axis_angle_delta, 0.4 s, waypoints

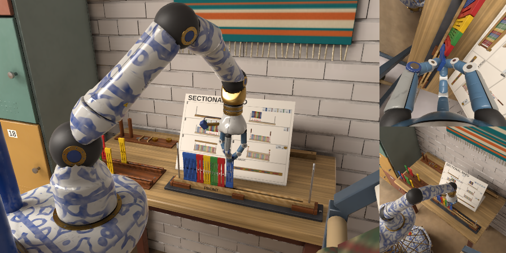R 525 -89 151, -4 0 -100, 95 32 -4, 4, tips 0 -12 146, 8 5 144, -5 5 145. Base. Camera -251 -632 664, 67 63 -39, 67 -74 -3

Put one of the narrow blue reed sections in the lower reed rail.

position: 0.0 0.4 -1.4; rotation: -0.03 -0.81 -0.58 0.5; gripper: 0.6; thumb: 0.2 2.3 -1.4; index: -0.7 -1.4 -0.7; middle: 0.7 -2.0 -1.0
